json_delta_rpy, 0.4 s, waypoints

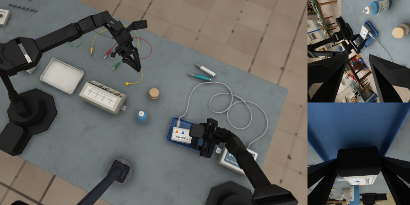R 255 -221 35, -9 50 -86, -98 -19 0, 58. L 365 79 247, -37 -78 -51, 57 24 -78, 34. Camera 45 -130 1106, 25 12 -96, 43 -90 0

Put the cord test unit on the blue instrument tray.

{"right": {"position": {"x": 1.4, "y": 0.5, "z": -9.9}, "rotation": {"roll": 2.8, "pitch": 0.6, "yaw": -0.9}, "grip": 0.72}, "left": {"rotation": {"roll": 0.0, "pitch": -0.1, "yaw": 0.0}}}
